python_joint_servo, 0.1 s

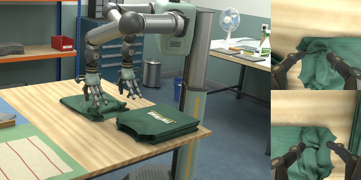R joints 92 -19 -107 99 -72 -1 82, 296 157 102, 0 -1 -100, -58 82 -1, 42, tips 0 -31 145, 23 103 129, 0 29 147, -23 103 129. L joints 100 51 -120 111 -67 -2 -87, 474 285 102, 0 0 -100, 58 -81 0, 42, tips 0 31 145, 23 -103 129, 0 -29 146, -23 -103 129. Torso joints 782. Base. Camera 420 1962 733, -9 -94 -32, -99 7 8
right.servo_j([1.613, -0.334, -1.871, 1.724, -1.261, -0.009, 1.435])
right.gripper.move(0.042)
right.move_thumb(0.000, -0.031, 0.145)
right.move_index(0.023, 0.103, 0.129)
right.move_middle(0.000, 0.029, 0.147)
right.move_ring(-0.023, 0.103, 0.129)
left.servo_j([1.749, 0.884, -2.094, 1.930, -1.171, -0.033, -1.513])
left.gripper.move(0.042)
left.move_thumb(0.000, 0.031, 0.145)
left.move_index(0.023, -0.103, 0.129)
left.move_middle(0.000, -0.029, 0.146)
left.move_ring(-0.023, -0.103, 0.129)
torso.move(0.782)
base.move(0.000, 0.000, 0.000)

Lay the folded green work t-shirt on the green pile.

right.servo_j([1.669, -0.329, -1.852, 1.750, -1.253, 0.037, 1.456])
right.gripper.move(0.043)
right.move_middle(0.000, 0.030, 0.147)
left.servo_j([1.783, 0.886, -2.076, 1.945, -1.207, -0.002, -1.497])
left.move_index(0.023, -0.102, 0.129)
left.move_ring(-0.023, -0.102, 0.129)
